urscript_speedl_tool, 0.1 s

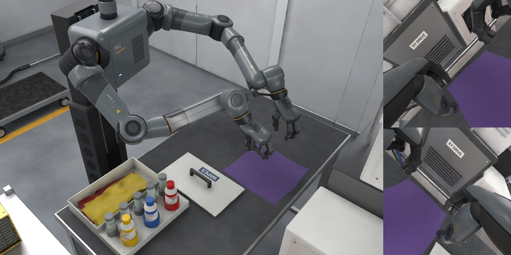R 235 879 956, 0 100 2, 84 1 -55, 46, tips 17 16 124, 26 78 125, 6 78 125, -13 40 66. L 349 885 1070, 0 100 0, -58 0 81, 46, tips 17 -16 124, 26 -77 125, 6 -78 125, -13 -41 67. Base. Camera 1039, 0 63 78, 100 0 0

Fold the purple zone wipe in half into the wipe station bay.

speedl(in_tool([-0.005, 0.006, 0.109, -0.05, -0.02, 0.00]), a=5) # right
rq_move(133) # right
set_thumb([0.000, 0.000, 0.000]) # right
set_index([0.000, 0.000, 0.000]) # right
set_middle([0.000, 0.000, 0.000]) # right
set_ring([0.000, 0.000, 0.000]) # right
speedl(in_tool([0.001, 0.001, 0.105, 0.00, 0.00, 0.00]), a=5) # left
rq_move(133) # left
set_thumb([0.000, 0.000, 0.000]) # left
set_index([0.000, 0.000, 0.000]) # left
set_middle([0.000, 0.000, 0.000]) # left
set_ring([0.000, 0.000, 0.000]) # left
set_base([0.000, 0.000, 0.00])
